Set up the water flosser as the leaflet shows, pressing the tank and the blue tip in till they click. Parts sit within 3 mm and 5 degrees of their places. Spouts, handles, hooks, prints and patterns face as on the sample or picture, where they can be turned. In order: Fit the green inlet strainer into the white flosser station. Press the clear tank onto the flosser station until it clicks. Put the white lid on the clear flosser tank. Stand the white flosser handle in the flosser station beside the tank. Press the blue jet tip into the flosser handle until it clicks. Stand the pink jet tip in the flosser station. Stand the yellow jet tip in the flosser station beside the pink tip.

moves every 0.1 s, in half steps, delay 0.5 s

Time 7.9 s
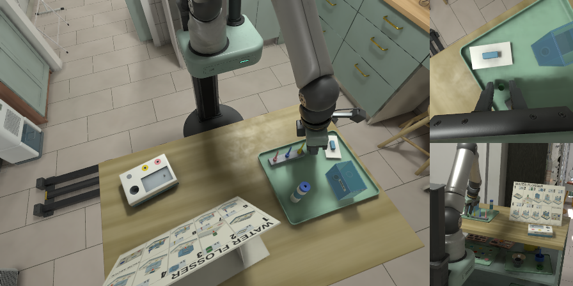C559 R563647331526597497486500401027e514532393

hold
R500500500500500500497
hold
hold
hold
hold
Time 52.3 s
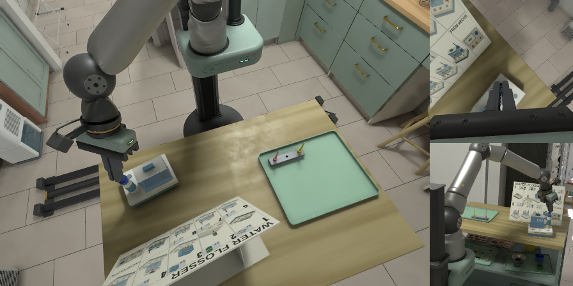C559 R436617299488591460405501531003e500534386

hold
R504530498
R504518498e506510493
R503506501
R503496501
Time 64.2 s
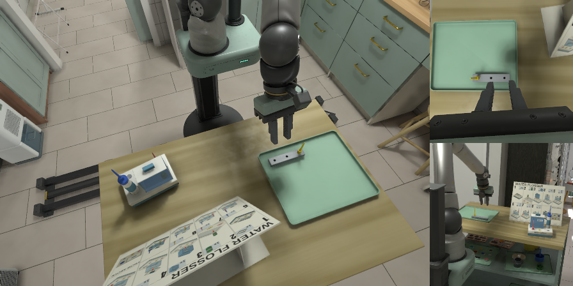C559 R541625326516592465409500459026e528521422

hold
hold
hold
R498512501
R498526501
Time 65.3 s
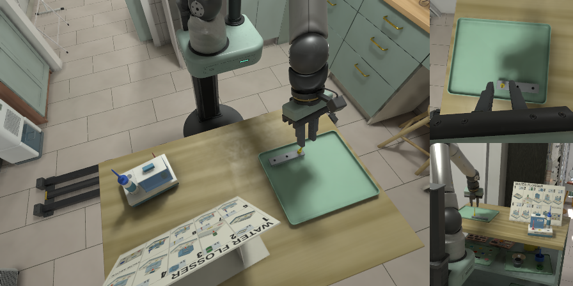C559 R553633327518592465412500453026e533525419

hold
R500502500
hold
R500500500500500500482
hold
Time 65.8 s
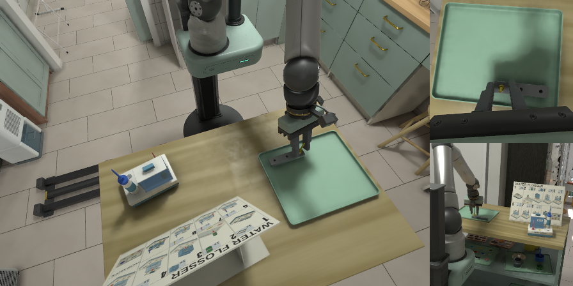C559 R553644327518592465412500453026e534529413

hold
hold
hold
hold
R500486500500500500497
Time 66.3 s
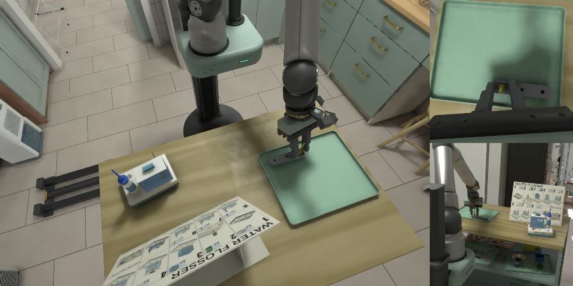C559 R553645327518592465412500453010e534529412

R496472500
R472462498500502500500
R446456494500504500500
R423452492500506500500
R408452492500506500500
R399454492500508500500
R399456492502508499500
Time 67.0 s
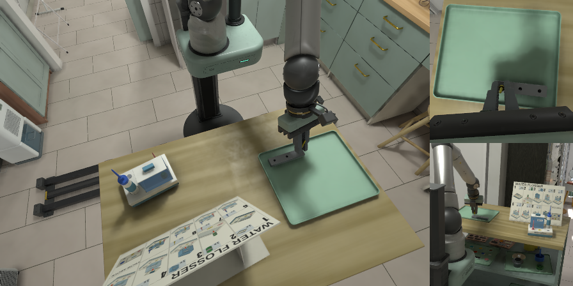C559 R550640326518592465411500454009e533527415

R398460490500508500500
R397464488500508500500
R396466491500506500500
R396468489500508500500
R394470490501508502500
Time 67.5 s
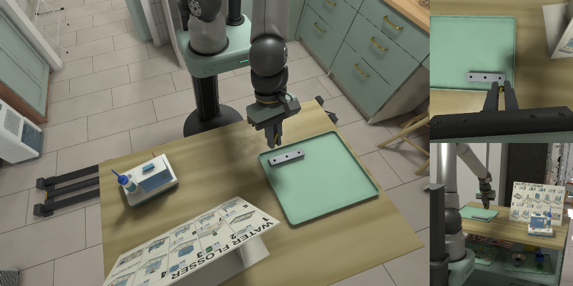C559 R526627324517592464409501459009e520519418

R394474490501508502500e476500487
R393476488500508500500e476502482
R393480488500508500500
R391488489500508500500
R392494491500508500500
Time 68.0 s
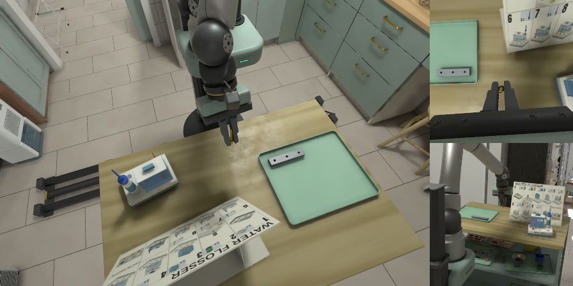C559 R494617321513592463406500467009e509515417

R391504489500508500500
R394516490501508502500
R403538490500508500500
R417558493498506501500
R443576496498504501500
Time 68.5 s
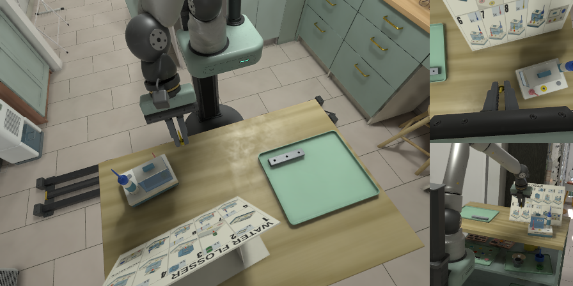C559 R467613318511592462404501473009e501517410

R472582498
R488564499500502500500
R497540499
R501518502
R501506502
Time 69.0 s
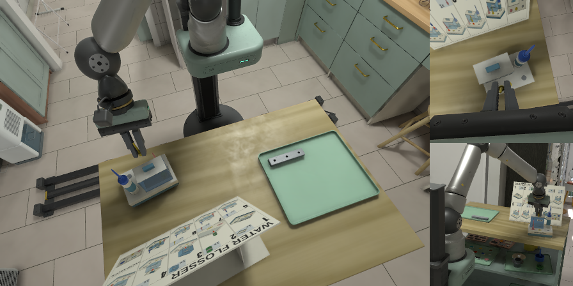C559 R443626316509592461402501479009e492525395

R500500500
hold
hold
hold
R500508500
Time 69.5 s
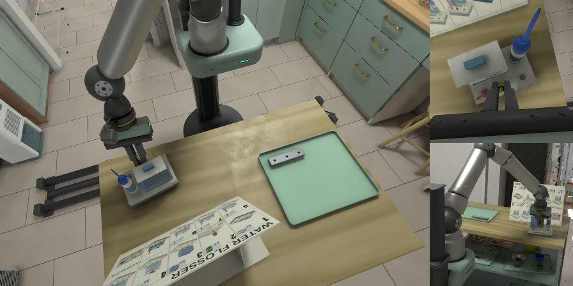C559 R442636316508592461402501480009e489529390

R500518500501500502500
R500518500
R502514499
R500514500
R500514500
R500508500
hold
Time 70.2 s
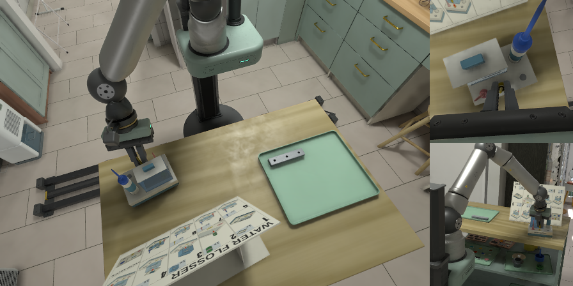C559 R442638316508592462402500480009e489530389

hold
R500502500500500500510
hold
hold
hold
R500490500
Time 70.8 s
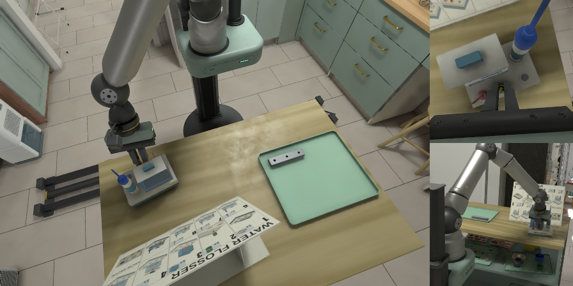C559 R442641316508592462402500480009e489531388

R500476500e511494508
R500456500e514486516
R502436499
R501422506500500500540
R506414517500500500540
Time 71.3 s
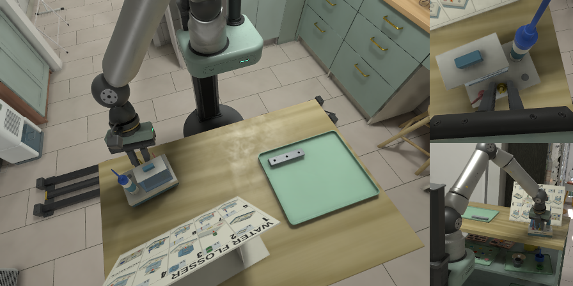C559 R442640316508592462402500480019e489531388

R510412531500500500540
R514414544500500500540
R516422548500500500540
R516430543500500500512
R511446532
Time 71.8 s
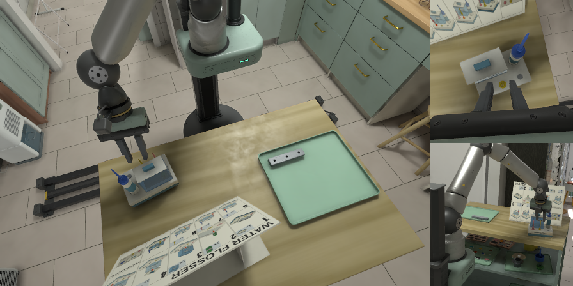C559 R443620318508592461402500480068e492523397

R507462519
R502480510
R502492504
hold
hold
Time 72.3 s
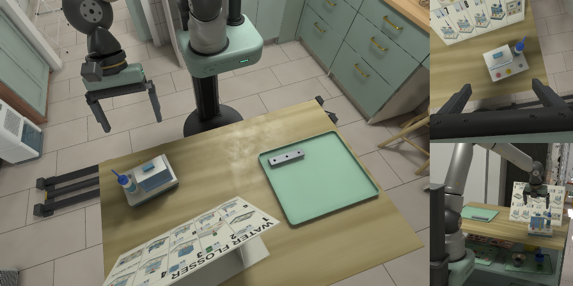C559 R446602329507592461402499480109e493513417

hold
hold
hold
hold
hold
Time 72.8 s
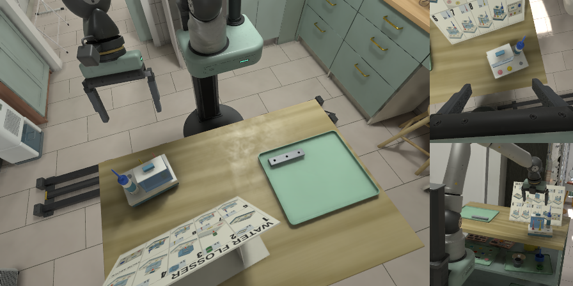C559 R447599330508592461402500480109e493512420

hold
hold
hold
hold
hold
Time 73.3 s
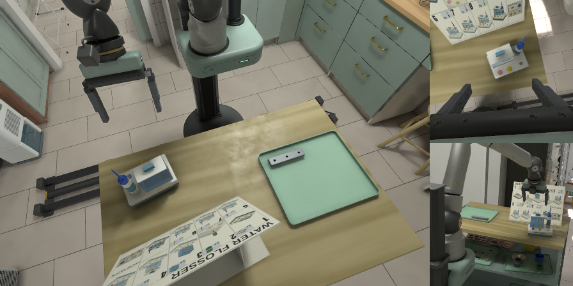C559 R447599330508592461402500480109e493512420

done
